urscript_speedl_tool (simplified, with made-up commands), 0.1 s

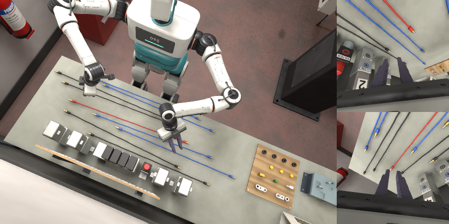R -296 1058 444, -36 93 6, 8 10 -99, 21. L 175 1100 168, 30 82 -49, 86 -1 51, 28. Base. Camera 1241, 11 94 31, 99 -12 0

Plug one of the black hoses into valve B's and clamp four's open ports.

right: speedl(in_tool([-0.101, 0.060, 0.150, 0.20, -0.18, 0.66]), a=5)
right: rq_move(214)
left: speedl(in_tool([-0.036, -0.015, 0.116, -0.21, -0.06, -0.33]), a=5)
left: rq_move(199)
set_base([0.000, 0.000, 0.00])
